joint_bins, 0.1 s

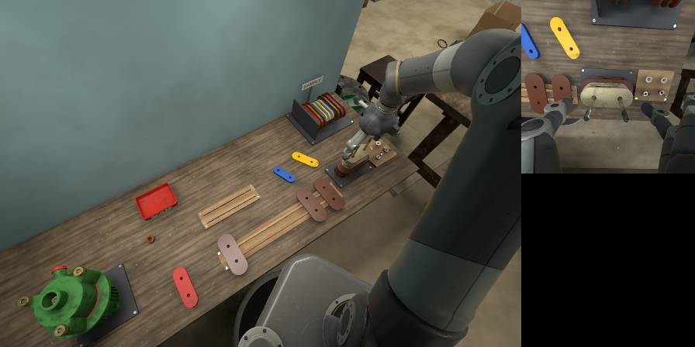R joints -5 34 10 99 -23 55 34, 613 124 165, 2 -1 -100, 88 -48 2, 120, tips 0 -74 177, 30 122 159, 0 69 178, -30 123 159. Torso joints 794. Base. Head 29 60. Camera -1 189 846, 44 24 -87, 49 -87 0

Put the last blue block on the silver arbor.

129 122 130 125 126 140 117 184 128 128 128 128 127 129 128 124 128 128 127 129 128 128 128 128 128 128
